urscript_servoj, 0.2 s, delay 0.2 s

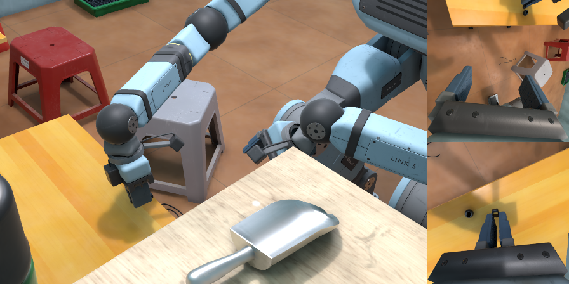R joints 52 16 -47 54 -121 89 -142, 735 -192 60, -9 24 -97, 26 94 21, 9. L joints 62 25 -79 99 62 -60 55, 577 -15 161, 20 -49 -85, -34 -85 41, 85. Torso joints 18. Camera 1239 481 861, -57 -54 -62, -72 69 6
servoj([0.9125, 0.2775, -0.8239, 0.9437, -2.1100, 1.5484, -2.4697]) # right
rq_move(231) # right
servoj([1.0774, 0.4293, -1.3842, 1.7197, 1.0859, -1.0479, 0.9526]) # left
rq_move(23) # left
set_torso([0.018])

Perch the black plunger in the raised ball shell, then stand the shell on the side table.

servoj([0.7268, 0.3387, -0.6011, 1.1630, -1.8602, 1.6443, -2.0793]) # right
rq_move(237) # right
servoj([0.9007, 0.5019, -1.3637, 1.7592, 0.9295, -0.4668, 0.6693]) # left
rq_move(40) # left
